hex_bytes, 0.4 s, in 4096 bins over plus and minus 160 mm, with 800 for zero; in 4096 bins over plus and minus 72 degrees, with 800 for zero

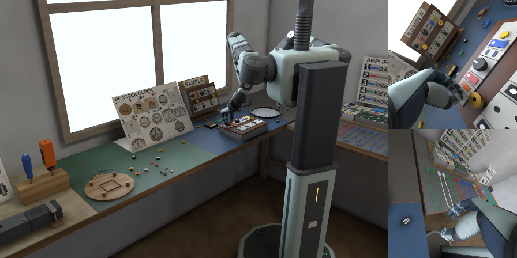R 502 688 1856, -1 100 0, 97 1 -23, 32, tips 13 17 105, 20 62 105, 6 61 105, -8 34 55. L 173 732 1748, 0 100 -1, 60 0 -80, 10, tips 14 -28 104, 20 -50 105, 5 -51 105, -8 -36 47. Base. Camera 800, -1 40 92, 100 2 0

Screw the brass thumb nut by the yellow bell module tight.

80080080080080080099C8008008008008008008008008008008008007FD80C8047F3800AD4FFF800800800800800800800800800800800800800800800
